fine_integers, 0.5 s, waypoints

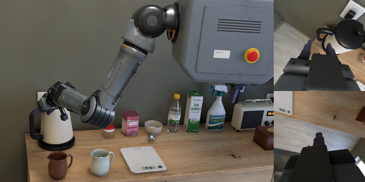R 371 -212 1145, 12 9 -99, 58 -81 0, 0. L 455 616 1019, 56 42 -71, 58 -82 -3, 52. Camera -1203 460 1761, 93 -15 -35, -12 -99 8
37094,-21246,114520,-29412,-9399,-2263,0,45493,61554,101873,-25715,-8046,-10403,5200

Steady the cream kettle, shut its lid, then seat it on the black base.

37091,-21246,114525,-29412,-9400,-2262,23,45295,61458,101778,-25715,-8050,-10398,5200
